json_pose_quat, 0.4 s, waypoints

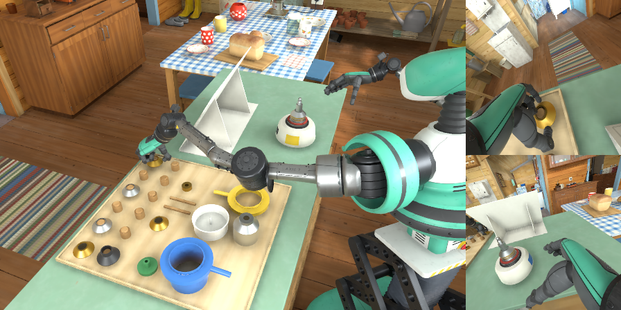R 612 -72 139, -27 71 -65, 92 39 4, 96, tips 15 -12 123, 21 106 124, 4 106 125, -13 107 122, -28 104 102. L 617 663 21, 6 -9 -99, -43 -90 6, 36, tips 15 -12 111, 15 -82 113, 7 -44 74, -10 -40 66, -21 -39 59. Base. Camera -422 748 858, 73 -27 -63, -35 -94 0
{"right": {"position": [0.612, -0.072, 0.139], "rotation": [0.339, -0.495, -0.762, -0.244], "gripper": 0.096, "thumb": [0.015, -0.012, 0.123], "index": [0.021, 0.106, 0.124], "middle": [0.004, 0.106, 0.125], "ring": [-0.013, 0.107, 0.122], "little": [-0.028, 0.104, 0.102]}, "left": {"position": [0.617, 0.663, 0.021], "rotation": [0.037, 0.974, -0.220, 0.037], "gripper": 0.036, "thumb": [0.015, -0.012, 0.111], "index": [0.015, -0.082, 0.113], "middle": [0.007, -0.044, 0.074], "ring": [-0.010, -0.040, 0.066], "little": [-0.021, -0.039, 0.059]}, "base": [0.000, 0.000, 0.000]}

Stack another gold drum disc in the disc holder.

{"left": {"position": [0.615, 0.666, 0.018], "index": [0.015, -0.081, 0.113]}}
